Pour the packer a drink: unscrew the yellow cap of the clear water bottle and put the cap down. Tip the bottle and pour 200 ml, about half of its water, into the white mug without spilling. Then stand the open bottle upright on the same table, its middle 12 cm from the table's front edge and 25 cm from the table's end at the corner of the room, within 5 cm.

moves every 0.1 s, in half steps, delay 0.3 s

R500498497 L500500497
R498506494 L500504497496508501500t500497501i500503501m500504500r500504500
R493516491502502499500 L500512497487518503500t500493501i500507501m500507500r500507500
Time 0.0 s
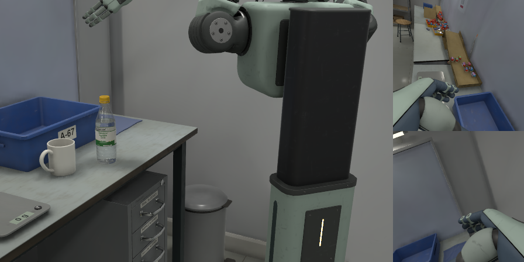C518 R520538689420531448444494583081t513490603i518589604m503590605r489590602e618498650 L425525610430550551538466586081t513510603i518411604m503411605r489410602e520463573

R489528486500504497500 L501520494475532504500t500490501i500510501m500510500r500510500e505504509
R485536481500504497500 L499528493464544506500t500489500i500510500m500511500r500510500e502504509
R481544479500504497500 L501532494458552508500t500496501i500501500m500501500r500506500
R477552477500506497500 L502538496455556508500t500483500i500509500m500505500r500506500
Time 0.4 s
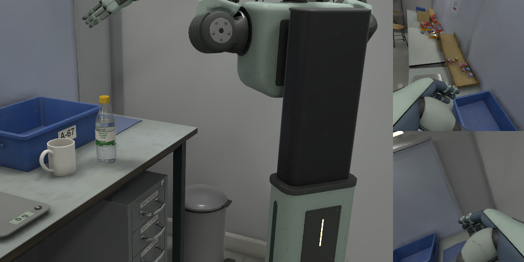C518 R519541687420531449445494583081t513490603i518589604m503590605r489590602e617498651 L425528610436554555550475583073t513504605i518419606m503417605r489417602e521463573

R473560473499506496500 L501538494455558508500t500498500i500502500m500502500r500502500
R471566470501506494500 L499538496453560509500i500503500m500505500r500502500
R471566470502506496500 L500538497453560509500t500500499i500502500r500501500
R472568468502508496500 L503540498452560507500t501484498i500510499m500505499
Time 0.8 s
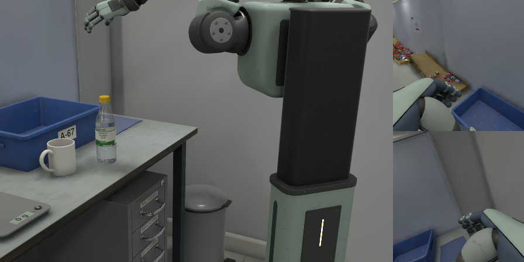C518 R514553683419533452448496585081t513490603i518589604m503590605r489590602e613501652 L426536610456569557581504559053t513491605i518427606m503424605r490425602e518463572

R471568470499508496500 L503540500452560507500t500501500i500499500m500501500e450496486
R471568470499506496500 L503540500453560509500i500497500e465502507
R472568471501506494500 L503540500455560510500e476508527
R475566471501508494500 L506540501456562509500m500499500e477514536
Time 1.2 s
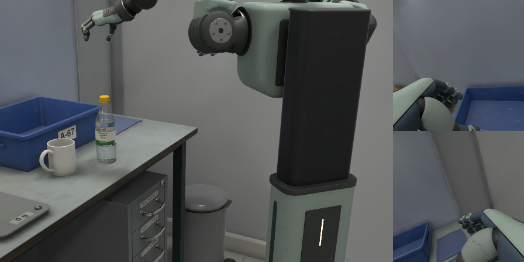C518 R508568677417536457453497588081t513490603i518589604m503590605r489590602e605507655 L426545609473586544596523514043t513486604i518432605m503428605r490426602e508461569

R475566471500508497500 L506540501459566507500e465516536
R474566470500506500500 L507540499464568506500e451520534
R472566471498506501500 L504542499471572505500e433522525
R472564471497506502500 L504542499476574501500e413520497
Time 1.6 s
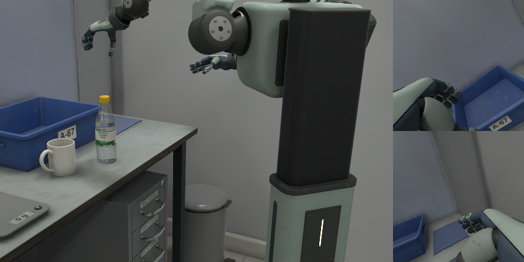C518 R502583671417539461457499590081t513490603i518589604m503590605r489590602e597516657 L427555609483596524589525461055t513495605i518427606m503427605r490426602e502464575

R472562471497504505500 L504542499480574501500e407524489
R474562470496504508500 L506542498486576498500e407532492
R475560471494504515500 L506542498488576497500
R476556473492502522500 L506542498486576496500
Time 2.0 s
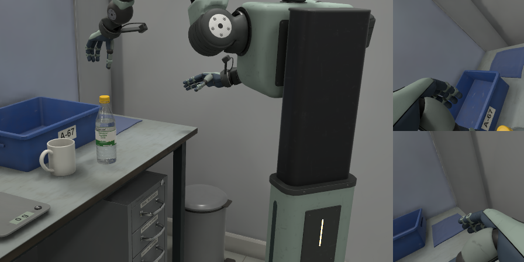C518 R496595666415537463460500592081t513490603i518589604m503590605r489590602e591526657 L428563609489599512560517422056t513495605i518427606m503426605r490426602e490467577

R477548475490500523500 L507538499489572496500
R481542479490500523500 L507536499491566495500
R486532483492502519500 L506528498492552496500
R492524486496500514500 L504520499493538498500e467528501
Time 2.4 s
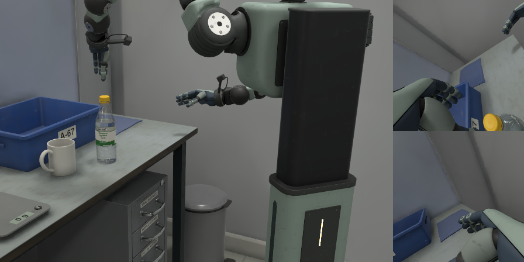C518 R489609659410522463462500592081t513490603i518589604m503590605r489590602e584550653 L429574608497600505502505400056t513495605i518427606m503426605r490426602e468477574

R495512491496500508500 L504510499497524500500
R501504494
hold
L504498499
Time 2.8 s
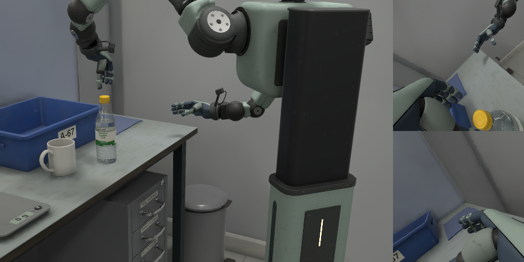C518 R486614657408511462462500593081t513490603i518589604m503590605r489590602e582562648 L429579608500600500472500404056t513495605i518427606m503426605r490426602e461483574

hold
hold
hold
R503496498 L503496498
L506496498
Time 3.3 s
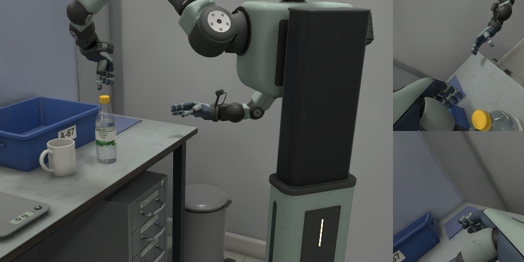C518 R486614657408511462462500593081t513490603i518589604m503590605r489590602e582562648 L429579608500600500471500404056t513495605i518427606m503426605r490426602e461483574

hold
R504498499
L502498499
L502502499
L499514496
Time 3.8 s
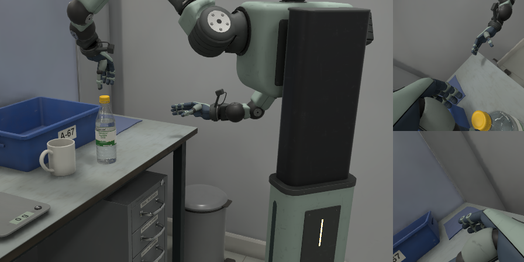C518 R486614657408511462462500593081t513490603i518589604m503590605r489590602e582562648 L430579608500600500471500404056t513495605i518427606m503426605r490426602e461482574

L498524494499500498500
L498532494
L499536496
L502532496
L503524498
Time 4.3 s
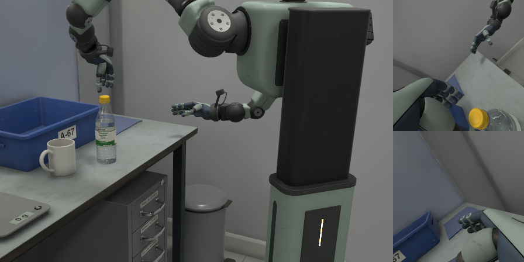C518 R486614657408511462462500593081t513490603i518589604m503590605r489590602e582562648 L429583608501600500471500404056t513495605i518427606m503426605r490426602e458486575

L503512498
hold
hold
Lt500501500i500499500
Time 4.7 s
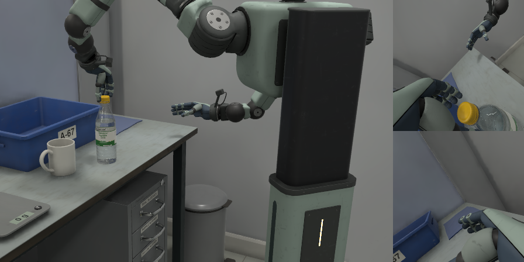C518 R486614657408511462462500593081t513490603i518589604m503590605r489590602e582562648 L429590607501600500471500404056t513495605i518427606m503426605r490426602e455489576

Lt500498500i500503500m500504500r500504500
Lt500497500i500504500m500505500r500505500
Lm500505500r500505500
Lt500497500i500504500m500505500r500505500
Lt500497500i500504500m500505500r500505500
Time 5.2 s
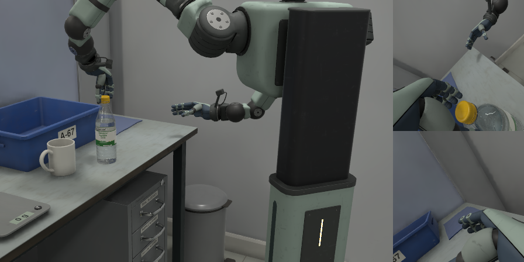C518 R486614657408511462462500593081t513490603i518589604m503590605r489590602e582562648 L429590607501600500471500404052t513494605i518429606m503429605r490429602e455489576

Lt500497500i500505500m500505500r500505500
Lt500496500i500505500m500505500r500505500
Lt500496500i500505500m500505500r500505500
Lt500496500i500506500m500505500r500505500
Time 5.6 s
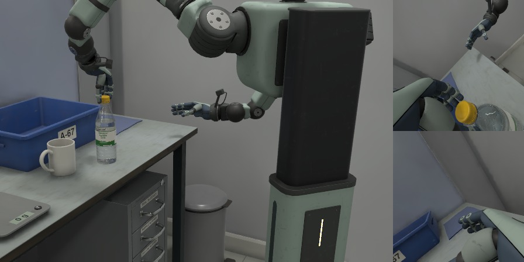C518 R486614657408511462462500593081t513490603i518589604m503590605r489590602e582562648 L429590607501600500471500404044t513491605i518433606m503435605r490434602e455489576

Lt500495500i500506500m500505500r500505500
Lt500495500i500506500m500505500r500505500
Lt500495500i500506500m500505500r500505500
Lt500494500i500502500m500505500r500505500
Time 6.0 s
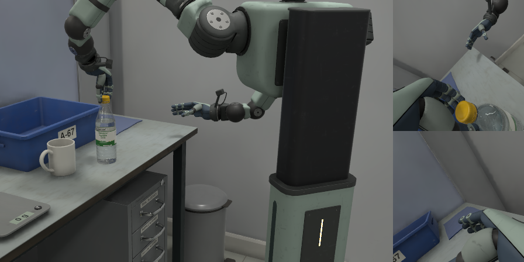C518 R486614657408511462462500593081t513490603i518589604m503590605r489590602e582562648 L429590607501600500471500404034t513486605i518440606m504441605r490440602e455489576

Lt500491498i500506498m500502499r500506500
Lt502476493i499513495m500505497r500504500
Lt503465485i499521492m500509495
L506486501500502500500t504464484i499522491m500511495
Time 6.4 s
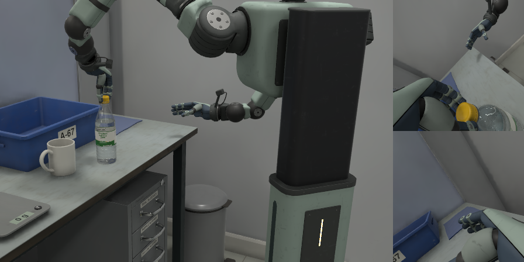C518 R486614657408511462462500593081t513490603i518589604m503590605r489590602e582562648 L429590607501600500471500404026t513483605i518443606m503445606r490447602e455489576

L509468505500506500500t504465484i499524491m501513495r500501500
L522464521501516502500
R504496499501500502500 L540472537501532502500t503466485i502525490r500501500
L549484548500542500500t500466485
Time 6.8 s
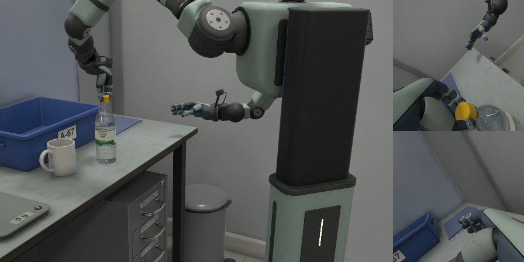C518 R486614657408511462462501593081t513490603i518589604m503590605r489590602e582562648 L429588608501600500469500405023t513479604i515443605m502444605r490450602e457488576

L552494553500544500500
L552498553500544500500
L554496552500544500500
L554494552502546499500t499466485
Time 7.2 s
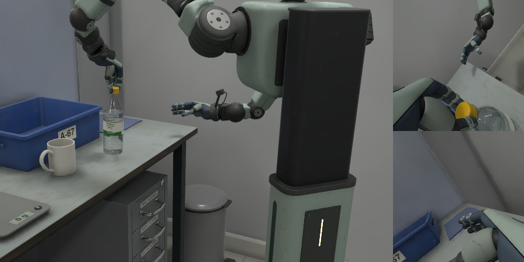C518 R486614657408510463462500593081t513490603i518589604m503590605r489590602e582562648 L437584616500600500448500415023t516479604i515443605m503444605r490451602e460487580

R503498498 L554496552502546499500
L553496550500544500500
L553496550500544500500
L554496552502544499500
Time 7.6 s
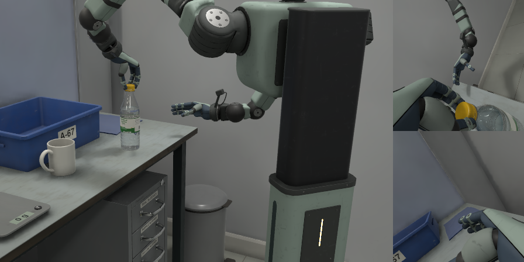C518 R486614657408510463462500593081t513490603i518589604m503590605r489590602e582562648 L449585629500600500420500440023t512479604i515443606m503444605r490451602e463491590

L551498551502544499500
L546502545503540500500
L539510536501532502500
L527516522500520500500t506466485m501515494
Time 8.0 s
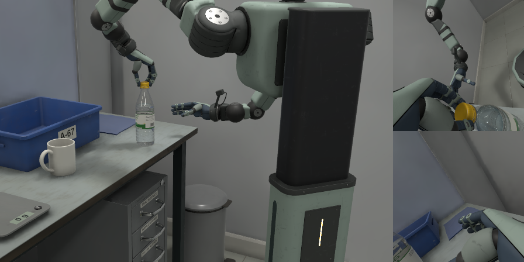C518 R486614657408510463462500593081t513490603i518589604m503590605r489590602e582562648 L460585641501600499405500470023t509479604i515443605m503443606r490451602e466498598

L513520507
L504516499
hold
hold
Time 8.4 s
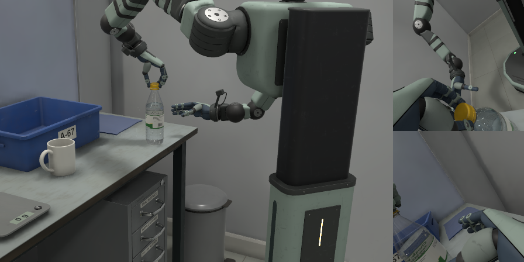C518 R486614657408510463462500593081t513490603i518589604m503590605r489590602e582562648 L465588647500600499401500486023t509479604i515443605m503443606r490451602e467503602

hold
hold
Re510508500
Re524520501
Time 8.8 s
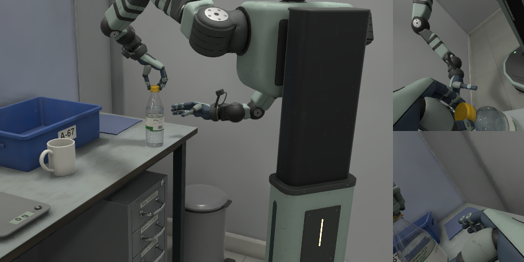C518 R486614657408510462462500593081t513490603i518589604m503590605r489590602e582562648 L465590647500600500401500486023t510479604i515443605m502443606r490451602e467505603

R503500498e533526499
Re536528497 Lt507466485
Re535530493
R504498499500500500500e534530491
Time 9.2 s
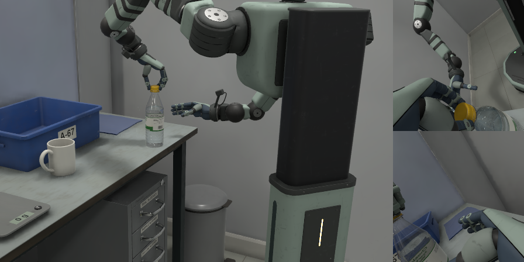C518 R486614657408510463462500593081t513490603i518589604m503590605r489590602e585564648 L465590647500600500401500486023t510479604i515443605m502443606r490451602e467505603

Re530530489
Re528530488
Re526532484
R500500497e521532481 L503502498t503473491i501519494m501510496
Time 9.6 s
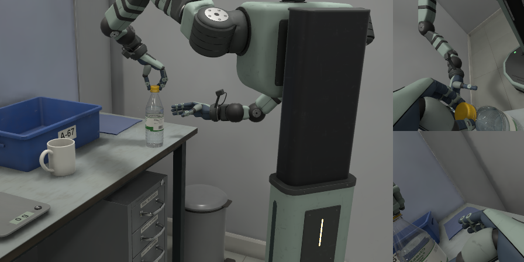C518 R486614657408510462462500593081t513490603i518589604m503590605r489590602e592570647 L465590647500600500401500486023t512480604i515443605m502444606r490451602e467505603

R488508492e497526480 Lt501490498i501507499m500504499
R472516484e471520477 L503500498t500501500i499500500m500499500
R456524476e448522467 Li499499500r500499500
R445528472499500498500e438522457 Lm500499500r500498500
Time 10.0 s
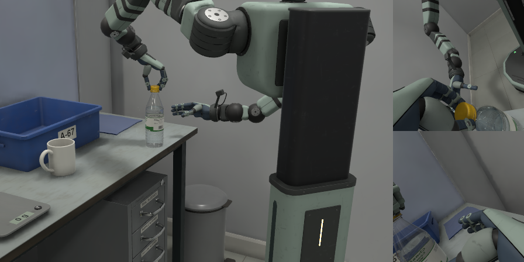C518 R486614656408510463462500593081t513490603i518589604m503590605r489590602e598577644 L465590647500600500401500486024t512480604i516443606m502444605r490451602e467505603

R445522472 Lt501500500i500499500m500499500
R449516474 Lt501502500i500497500m500497500r500496500
R454508478 Lt501505499i500493499m501493499r500491500
R457504478 Lt501507499i501491499m501491499r500489500
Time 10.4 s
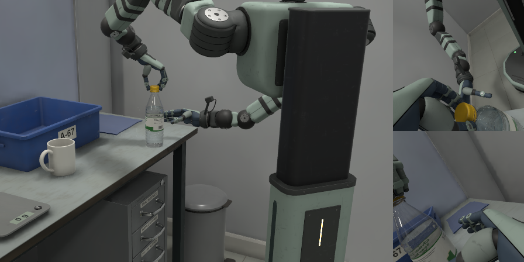C518 R475620652408511462462500592081t513490603i518589604m503590605r489590602e589582637 L465590647500600500401500486028t512482605i515442606m502442606r490449602e467505603

R462504481 Lt500508500i502490500m501490500r500486500
R470504485 Lt500508500i502490500m500490500r500488500
R484500492 Lm500493500r500489500
Li501497500r500493500
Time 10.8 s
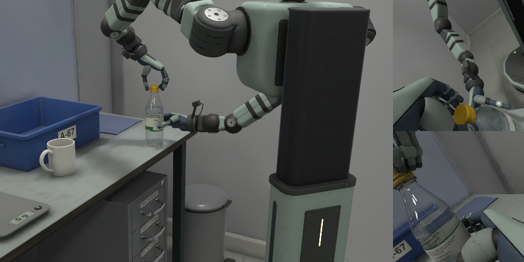C518 R464622647408511462462500593081t513490603i518589604m503590605r489590602e574584626 L465590647500600500401500486044t513489604i516432605m503433605r490437602e467505603

hold
hold
R503496498t500502501i500498501m500498500r500498500
Rt500505501i500495501m500495500r500495500
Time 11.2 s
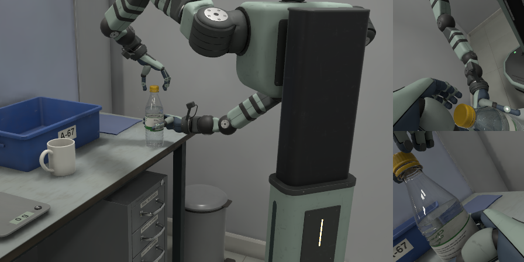C518 R461623646408511462462501593081t513490603i518589604m503590605r489590602e571584623 L465590647500600500401500486056t512494604i518426605m503426605r490427602e467505603

Rt500504501m500495500r500495500
Rt500504500i500495500m500495500r500495500
Rt500506500i500495500m500495500r500495500
Ri500495500m500495500r500495500
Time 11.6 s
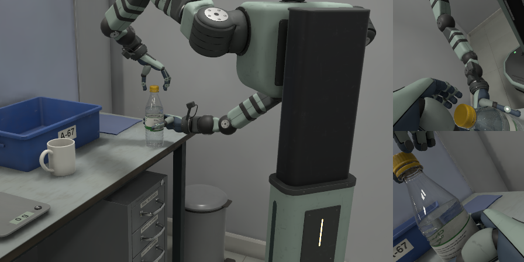C518 R461623646408511462462500593079t513494604i518584605m503586605r490585602e571584623 L465590647500600500401500486056t512495604i518426605m503426605r490426602e467505603

Rt500505500i500495500m500495500r500495500
Rt500506500i500495500m500495500r500495500
Rt500506500i500495500m500495500r500495500
Rt500506500i500495500m500495500r500495500
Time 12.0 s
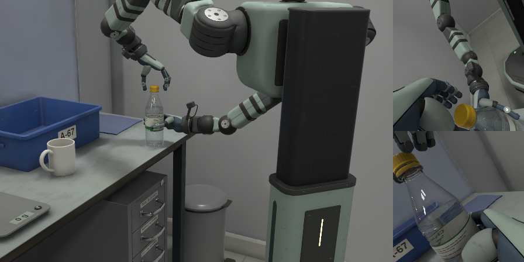C518 R461623646408511462462500593068t513499604i518579605m503580605r490580602e571584623 L465590647500600500401500486056t512495604i518426605m503426605r490426602e467505603

Rt500502500i500495500m500495500r500495500
Rt500499500i500495500m500495500r500495500
Rt500499500i500495500m500495500r500495500
Ri500501500m500495500r500501500
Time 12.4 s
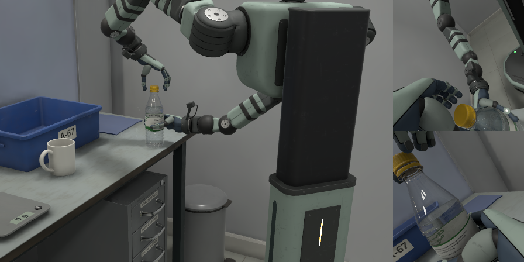C518 R461623646408511462462500593056t513505604i518573605m503574605r490574602e571584623 L465590647500600500401500486056t512495604i518426605m503426605r490426602e467505603

Ri500501500m500495500r500501500
Rm500495500
Rt500510501i500495500m500498500r500499500
Rt501525498i500487499m500495499r500497500
Rt502538492i500480496m500490497r500495500
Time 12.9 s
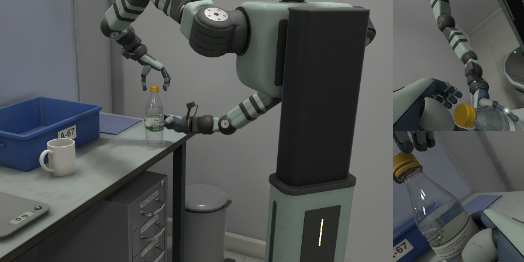C518 R461623646408511462462500593053t513503604i518570605m504568605r490573602e571584623 L465590647500600500401500486056t512495604i518426605m503426605r490426602e467505603

Rt503538490i499478495m500488496r500494500
Rt503537490i499477495m500485496r500493499
Rr500493499
Rt502535490
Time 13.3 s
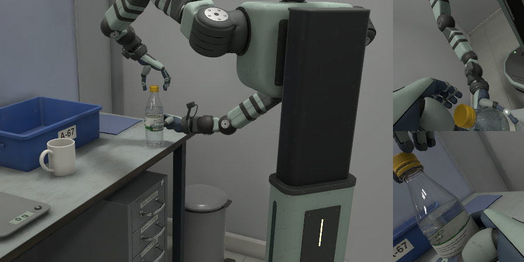C518 R461623645408511462462500593044t513510604i518567605m503567605r490571602e571584623 L465590647500600500401500486056t512495604i518426605m503426605r490426602e467505603

Rr501493499
hold
hold
hold
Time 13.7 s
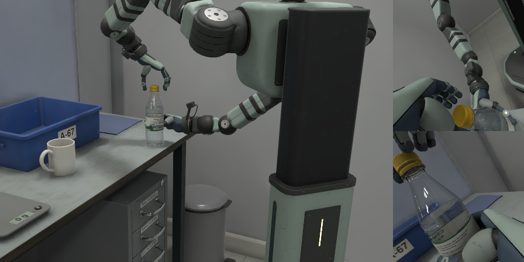C518 R461623646408511462462500593042t513511604i517566604m503566605r489570602e571584623 L465590647500600500401500486056t512495604i518426605m503426605r490426602e467505603

L501498502t500495501i500503500m500504501r500503500
L501498504t500493501i500505500m500505501r500505500
L501498504m500505500
L501498504t500496500i500505500m500505500r500505500
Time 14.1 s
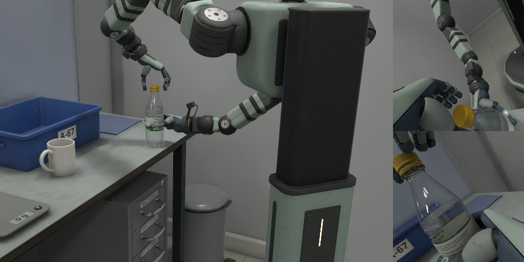C518 R461623646408511462462500593042t513511604i517566604m503566605r490570602e571584623 L465590647500600500401500486056t512495604i518426605m503426605r490426602e467505603

L502498503t500497500i500505500m500506500r500505500
Lt500497500i500505500m500505500r500505500
Lt500496500i500505500m500506500r500505500
Lt500496500i500505500m500506500r500505500
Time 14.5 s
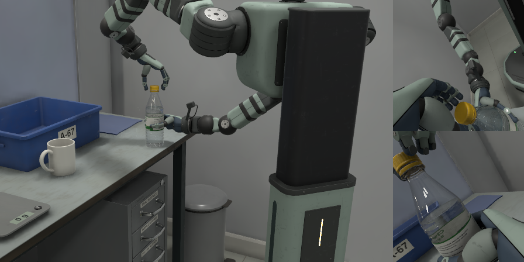C518 R461623646408511462462500593042t513511604i517566604m503566605r490570602e571584623 L464590648500600500401500486044t513488605i518431605m503432605r490431602e466506603

Lt500496500i500505500m500506500r500505500
Lt500495500i500505500m500506500r500505500
Lt500495500i500505500m500506500r500505500
Lt500499500m500501500r500505500
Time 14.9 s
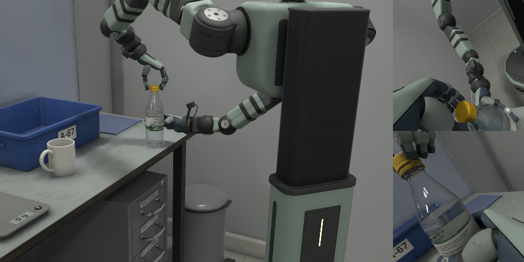C518 R461623646408511462462500593042t513511604i517566604m503566605r490570602e571584623 L464590648500600500401500486032t513484605i518439605m503440606r490439602e466506603

Lt501486496i499508498m501504498r500506500
Lt503472490i499514495m501508496
Lt504463483i499520492m501512495
L503498498500498500500i499521492
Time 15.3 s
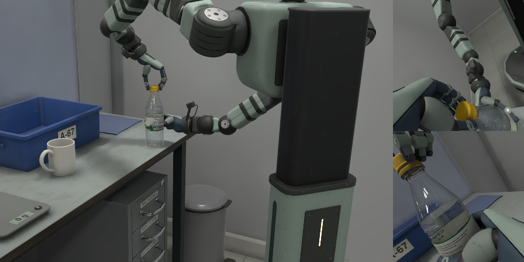C518 R461623646408511462462500593042t513511604i517566604m503566605r490570602e571584623 L464590648500600500401500486027t513482605i518442606m503443606r490445602e466506603

L503498498500482500500i499522492m500514495r500501500
L503498498501462502500
L504498499500446503500
L504500499498434501500
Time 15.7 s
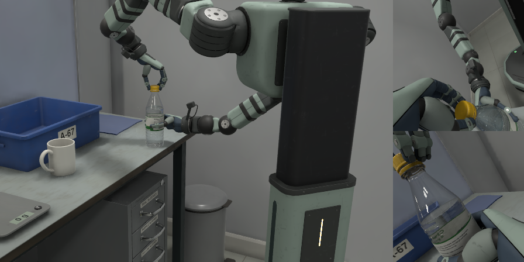C518 R461623646408511462462500593042t513511604i517566604m503566605r490570602e571584623 L464590648500600500401500485023t513478604i518442605m503443606r490448602e466506603

Rt500534490r500493499 L504500499498426501500
L502498499500420503500t514465484m502516493
L502498499500412503500t518465484i499518493m501516493
L502500499500402503500t522465484
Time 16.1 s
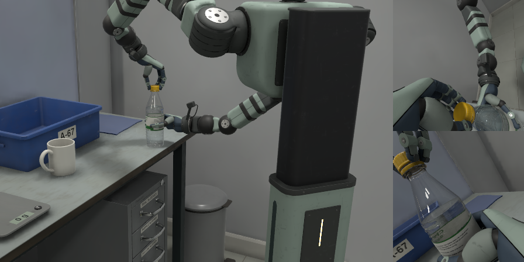C518 R461623646408511462462501592042t514512604i517566604m503566605r490570602e571583623 L465590648501600500417500444022t503478603i518444605m502442606r490449602e471495600

L503498500498398504500
L502498499498398504500t526466484
L500498500500400503500
L502500499500402503500t517465483i497522492m501512495
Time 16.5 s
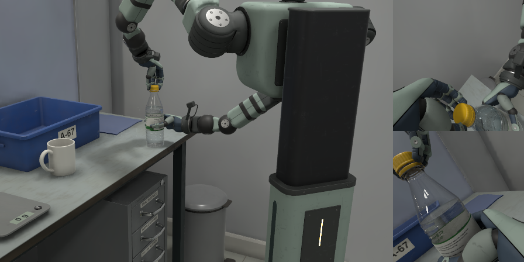C518 R461623645408511461461501592042t512511604i517566604m503566605r489570602e571583623 L465590649501600500461500408018t498476602i520447604m503444605r490449602e477487598

L503502500497402502500t508466484i498525491m501509497e583496518
L504502502498400501500t501467485i499526490m501506497e562504514
L503500500500398503500e538514519
L502500503500398503500t496468486m501505498e517524525
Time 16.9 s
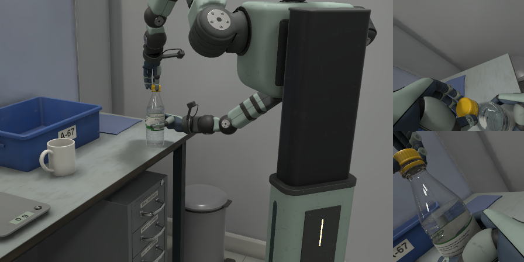C518 R462622646408510462462500592042t512511604i517565604m503566605r489570602e571584623 L464590648500600500542500409019t522477603i516440605m503449604r490449602e499481601

L502500503500398503500t494469486e509534531
L502500503498398501500t492469486e497542535
L504500502498398501500
L503500500498396501500t492468485
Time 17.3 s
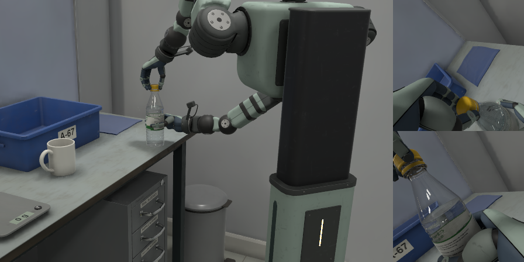C518 R462623646408511462462501593041t514512604i517566604m503565605r489569602e571584623 L464590649500600500589500454018t525476603i512441605m503450604r490449602e504483603

L503500500498396501500
L503500500500398500500
L502502499500398500500t497467485m502509496
L502502499500398500500
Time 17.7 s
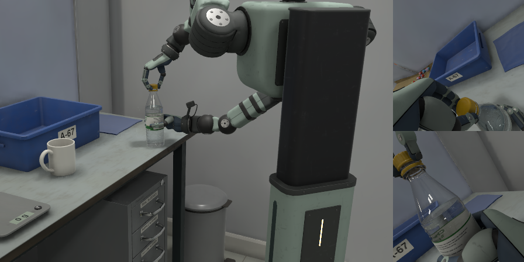C518 R461623646408511462462501592041t514512604i517566604m503565605r489569602e571583623 L464589649500600500596500528020t520477604i512441605m502448605r490449602e504491610

L504502499499398498500
L504502499499398498500e486586524
L504502499500398500500m501512495
L503500498500400500500e446542500
